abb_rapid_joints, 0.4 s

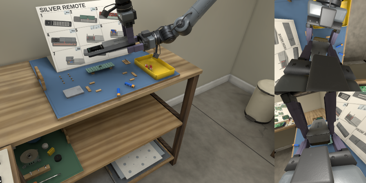R joints 32 54 -100 92 18 36 39, 336 -111 137, 25 95 -17, 97 -26 0, 74. L joints 65 0 -95 87 -74 -21 68, 335 -116 177, -5 -17 -98, -97 26 0, 53. Torso joints 728. Base. Camera -412 356 530, 65 -47 -60, -56 -83 4
T_ROB_R: MoveAbsJ [32.2,54.0,-99.8,91.7,18.1,35.5,39.0], vmax, fine, tool0;
T_ROB_R: g_MoveTo 73.6;
T_ROB_L: MoveAbsJ [64.6,-0.2,-94.7,86.7,-73.7,-21.5,67.6], vmax, fine, tool0;
T_ROB_L: g_MoveTo 53.3;
Set_torso [728.3];
Set_base [0.0,0.0,0.0];

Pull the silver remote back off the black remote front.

T_ROB_R: MoveAbsJ [32.2,53.2,-99.6,91.5,17.8,34.9,39.0], vmax, fine, tool0;
T_ROB_L: MoveAbsJ [64.6,-0.3,-94.7,86.7,-73.9,-21.5,67.8], vmax, fine, tool0;
T_ROB_L: g_MoveTo 43.3;
Set_base [0.0,-0.1,0.0];
